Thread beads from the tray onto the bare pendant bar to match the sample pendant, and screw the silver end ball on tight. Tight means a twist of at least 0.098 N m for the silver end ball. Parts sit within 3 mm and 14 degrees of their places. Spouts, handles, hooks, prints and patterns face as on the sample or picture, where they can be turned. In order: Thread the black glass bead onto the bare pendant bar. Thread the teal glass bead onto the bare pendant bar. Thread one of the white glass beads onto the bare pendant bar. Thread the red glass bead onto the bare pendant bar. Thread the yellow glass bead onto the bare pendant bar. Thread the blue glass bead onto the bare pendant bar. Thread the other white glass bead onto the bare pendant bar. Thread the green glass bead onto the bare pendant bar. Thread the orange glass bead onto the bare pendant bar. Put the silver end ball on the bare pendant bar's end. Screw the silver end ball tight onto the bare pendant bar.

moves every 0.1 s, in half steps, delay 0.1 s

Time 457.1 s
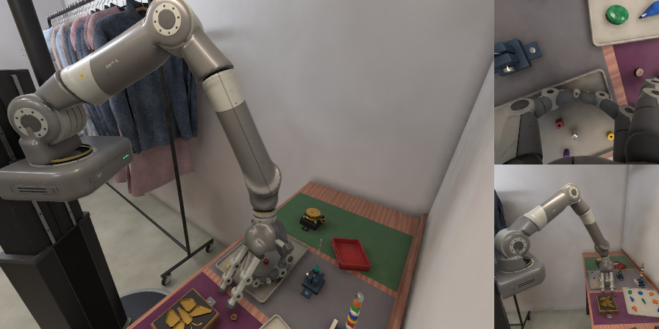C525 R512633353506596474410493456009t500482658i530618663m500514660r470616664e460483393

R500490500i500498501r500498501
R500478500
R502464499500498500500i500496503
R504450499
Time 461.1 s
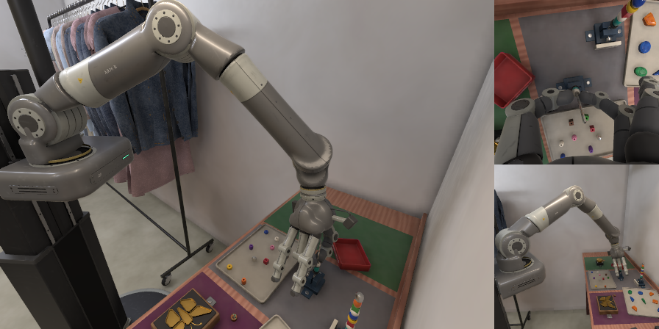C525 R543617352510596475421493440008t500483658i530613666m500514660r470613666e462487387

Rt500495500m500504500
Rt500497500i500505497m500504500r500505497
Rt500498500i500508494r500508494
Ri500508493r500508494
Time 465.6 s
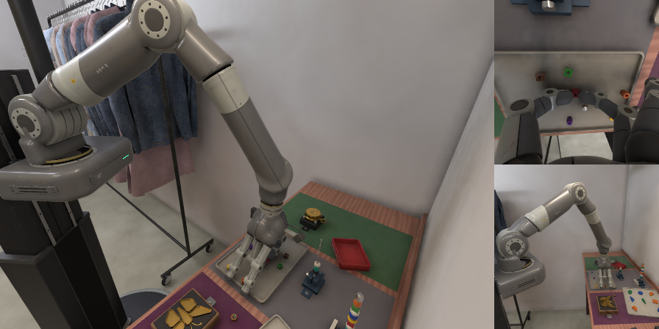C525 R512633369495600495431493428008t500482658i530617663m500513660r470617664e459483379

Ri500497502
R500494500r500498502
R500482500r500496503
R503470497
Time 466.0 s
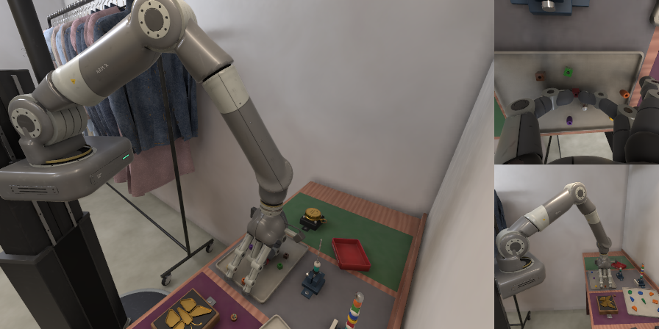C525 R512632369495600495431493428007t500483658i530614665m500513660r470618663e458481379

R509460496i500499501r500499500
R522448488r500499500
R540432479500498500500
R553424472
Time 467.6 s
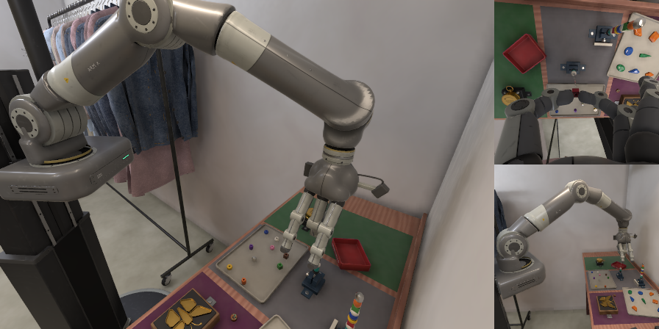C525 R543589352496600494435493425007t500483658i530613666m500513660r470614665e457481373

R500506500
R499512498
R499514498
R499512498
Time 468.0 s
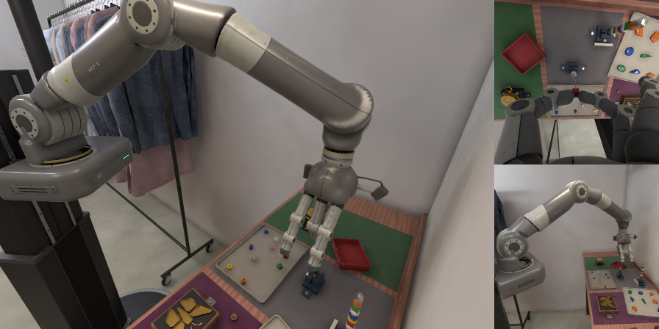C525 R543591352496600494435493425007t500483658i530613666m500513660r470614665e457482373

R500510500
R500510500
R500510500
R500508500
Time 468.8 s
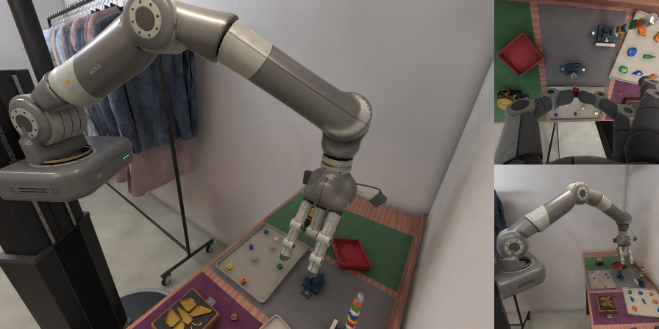C525 R543594352496600494435493425007t500483658i530613666m500513660r470614665e458483373

R500524500
R500540500m500498499r500499501
R500550500
R500544500t500504501i500512491m500501501r500511491
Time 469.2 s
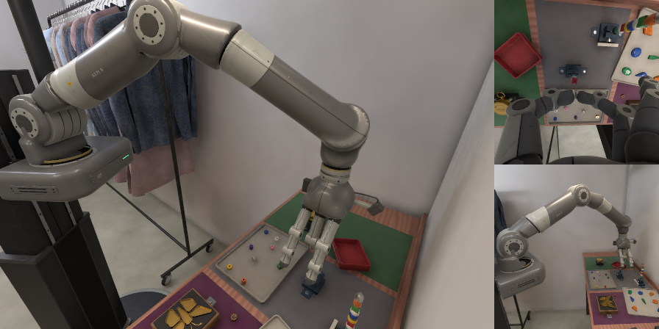C525 R543602352496600494435493425003t500484657i530613666m500510659r470613666e460487373

hold
Rt500504501
R500498500t500500499m500499500r500504497
Rt500500499i500499501m500497499r500498502
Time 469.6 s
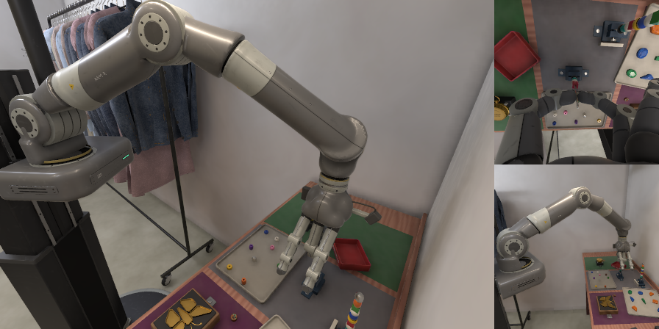C525 R543605352496600494435493425001t500487658i530624658m500512660r470624657e461488373

R500500500i500498502
Rt500498500i500499501m500501499r500498502
Rt500494500i500501499m500506500r500501499
Rt500492500i500502498m500508500r500503498
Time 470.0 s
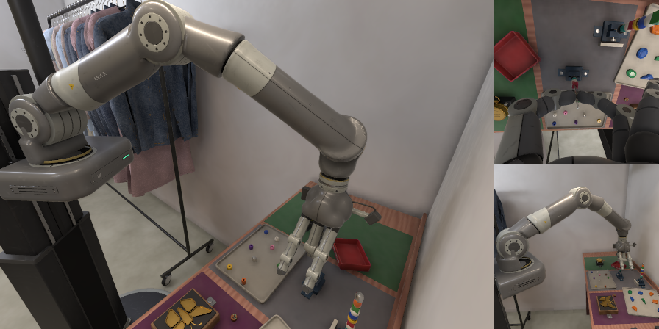C525 R543605352496600494435493425004t500485658i530623659m500512660r470622659e461488373

Rt500494500
Ri500503498
Ri500503497
Ri500502498
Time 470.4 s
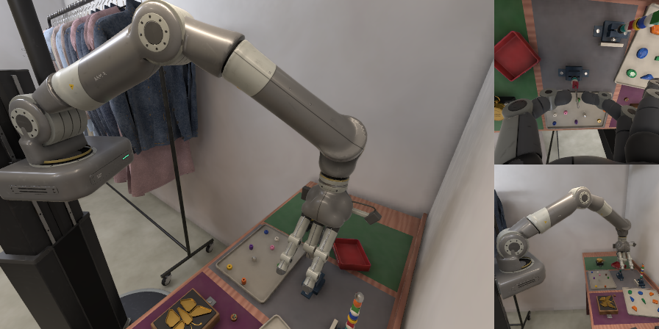C525 R543605352496600494435493425016t500479658i530624658m500519660r470625657e461488373

hold
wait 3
R486496508500504500500
R467494517498508499500
R444498523495518497500
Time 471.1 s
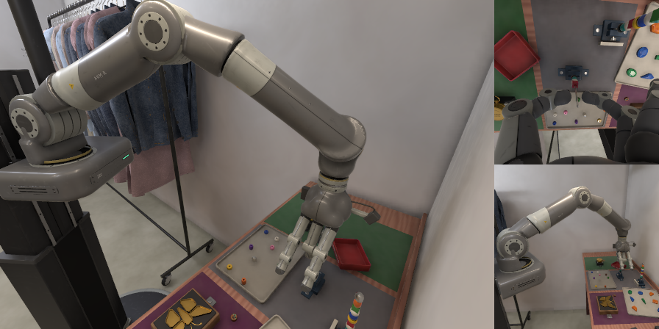C525 R541605353496600494433493426017t500479658i530625657m500519660r470625657e459484374

R428508523493530496500
R421516521490536494500
R420522519491536496500
R422524518491536498500
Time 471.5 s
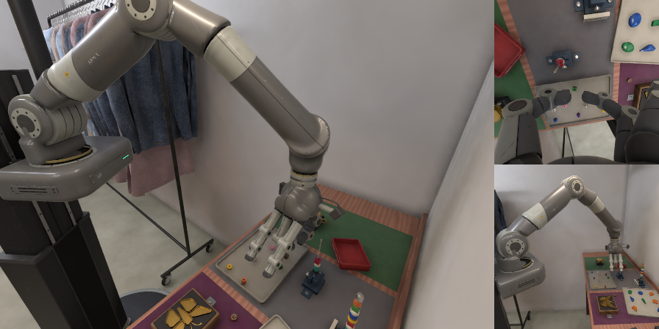C525 R527607357498599490420492441017t500479658i530625657m500519660r470625657e454475380

R424528516489536499500
R423530514489536499500e489486544
R423532514490534501500e493492543
R424534512488534501500e499502558
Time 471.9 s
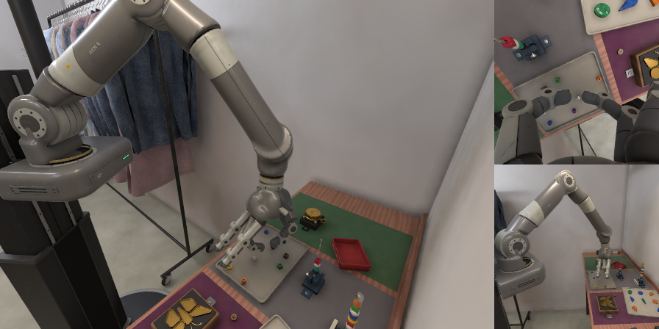C525 R507614361496598483405491470017t500479658i530625657m500519660r470625657e450469393

R426538511488536501500e506516577
R429542512490536503500e508530587
R435544511490532503500e510540586
R452540506492522502500e510538563
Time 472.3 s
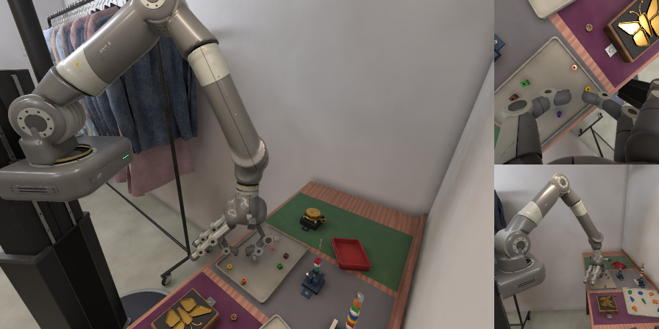C525 R491623364490597477401489497017t500479658i530625657m500519660r470625657e451475410

R472532503496512501500e512530538
R488518501499504502500
R496506499
R498500501500500500500
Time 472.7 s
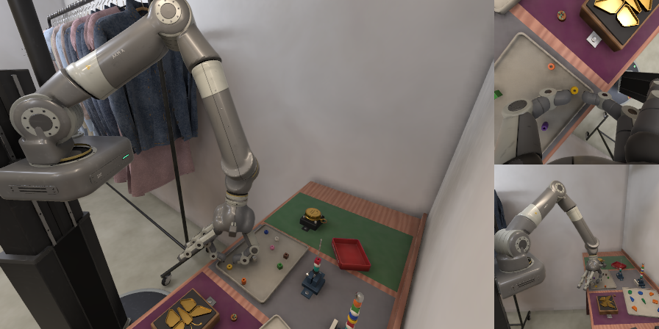C525 R485628364487596475401488506017t500479658i530625657m500519660r470625657e453479415

hold
hold
R502508499
R502516501e506518509
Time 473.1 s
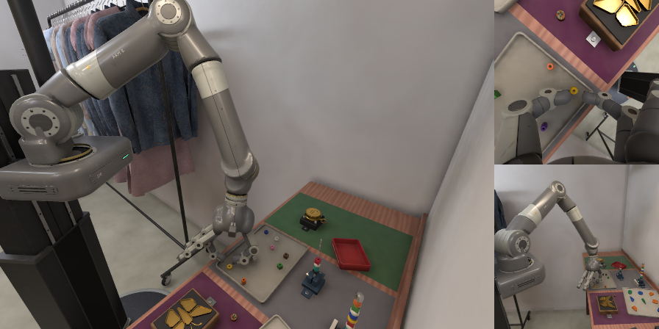C525 R485628364487596475401488506017t500479658i530625657m500519660r470625657e453479415

R502518501e507520513
R500516500e509518510
R500514500e506516509
R500514500e504514509
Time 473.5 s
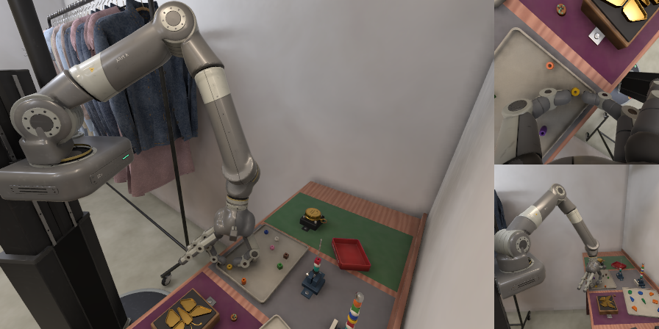C525 R485632364487596475401488506017t500479658i530625657m500519660r470625657e455483418

hold
hold
hold
Rt500504501m500496500
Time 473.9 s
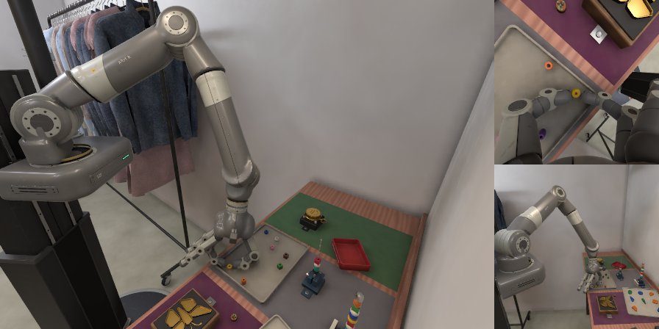C525 R485634365487596475401488506016t500479657i530625657m500519660r470625657e455484418

Rm500495500
Rt500504500m500495500
Rt500504500m500495500
Rt500500499i500498502m500497498r500499501
Ri500494505r500497503
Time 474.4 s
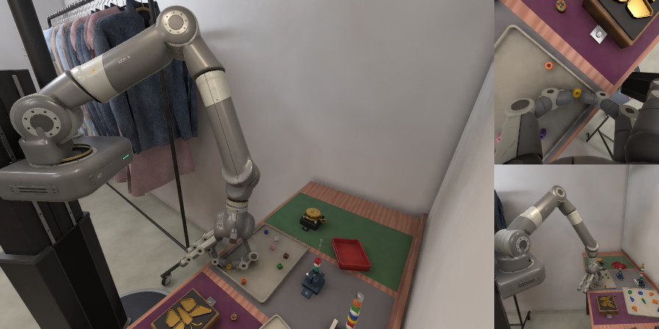C525 R485633365487596475401488506010t500483658i530625657m500516661r470625657e455484418

Ri500494505r500495504
Ri500495504r500495504
Ri500494504r500496503
Ri500494504r500495504
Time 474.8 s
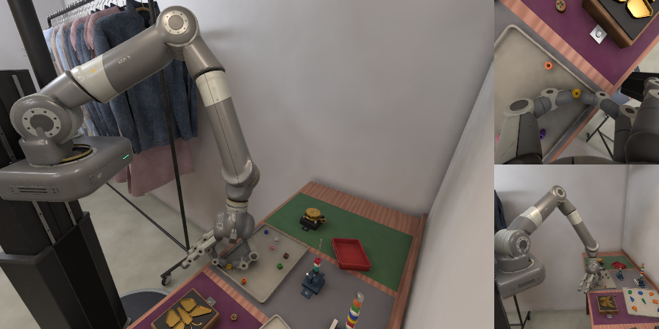C525 R485634365487596475401488506010t500482657i530618663m500515660r470619662e455484418

Rm500498499r500494504
R502498499
R502488499
R502476499
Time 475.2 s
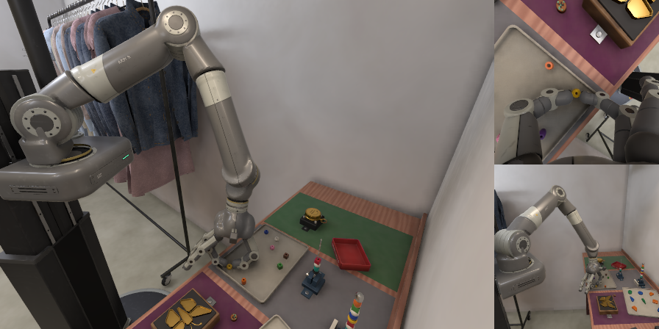C525 R486632365487596475401488506010t500481657i530614665m500515660r470613666e455483418

R508466498500496500500
R519460495501490502500
R535458491501478502500
R545458490500468500500
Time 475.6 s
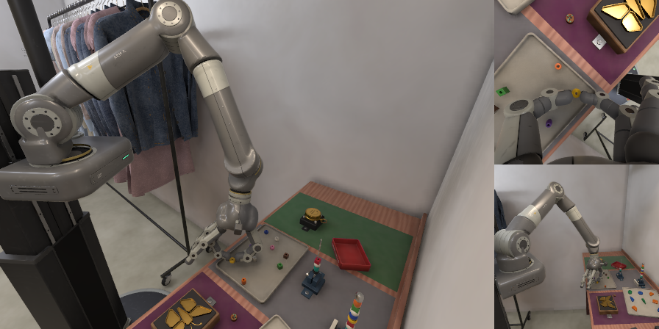C525 R490624364489596474401488497010t500481657i530614665m500515660r470613666e452478418

R549458489500464500500
R551460489500462500500
R553462488500464500500
R553462488500464500500
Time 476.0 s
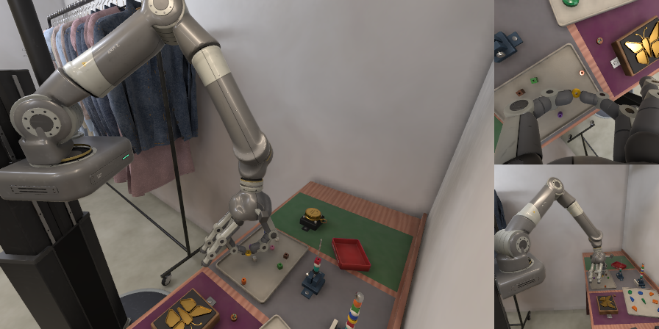C525 R502615361496596472406487469010t500481657i530614665m500515660r470613666e449474414

R553462490499462498500
R553462488499462498500
R553464488499464498500
R555462488499464498500
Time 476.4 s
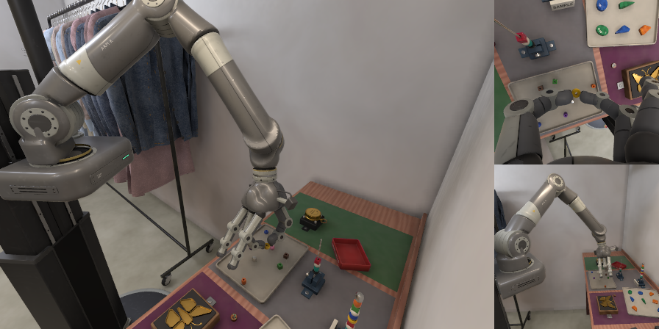C525 R512607359504596472417488446010t500481657i530614665m500515660r470613666e448471410

R553464488500464500500
R553464488500464500500e499488457
R555464488500464500500
R557466487502464499500
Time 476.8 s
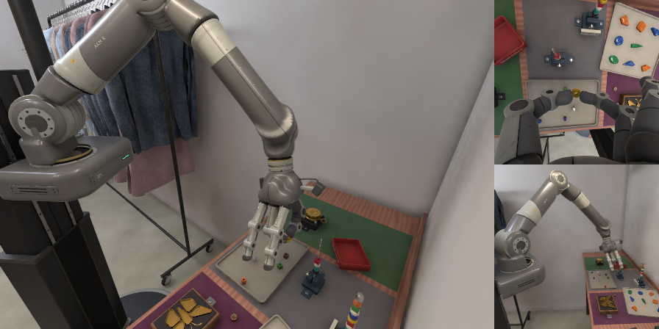C525 R525599356512596474436487425010t500481657i530614665m500515660r470613666e448468402

R557466489501462498500
R555468488499464498500
R545476490500476500500
R535486493502488499500
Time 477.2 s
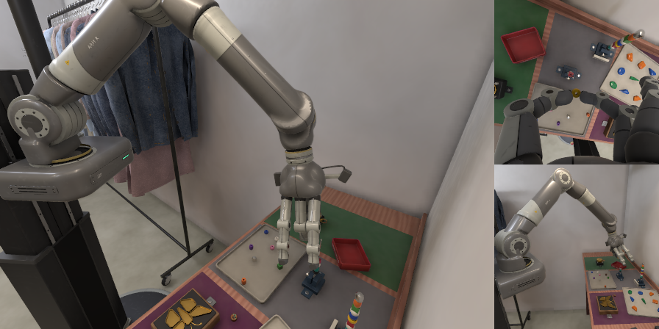C525 R537592354518596478458487410010t500481657i530614665m500515660r470613666e448467394

R519494495501494498500
R505498497499498498500
hold
hold
